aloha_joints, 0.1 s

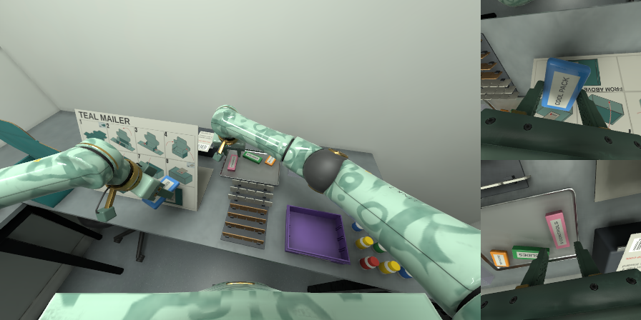R joints 68 -6 -70 54 73 -101 96, 572 32 76, 28 -4 -96, 16 99 0, 44. L joints 60 68 -71 137 87 -90 65, 371 235 135, 28 -15 -95, 50 87 1, 56. Torso joints 393. Base. Head 0 50. Camera 125 0 565, 64 0 -77, 0 -100 0
[1.052, 1.185, -1.235, 2.387, 1.514, -1.570, 1.133, 0.51, 1.193, -0.106, -1.226, 0.939, 1.267, -1.766, 1.680, 0.40, 0.393, 0.000, 0.000, 0.000, 0.000, 0.871]

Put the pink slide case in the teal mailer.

[1.052, 1.185, -1.235, 2.389, 1.515, -1.570, 1.134, 0.47, 1.152, -0.129, -1.251, 0.857, 1.194, -1.653, 1.625, 0.40, 0.393, 0.000, 0.000, 0.000, 0.000, 0.871]
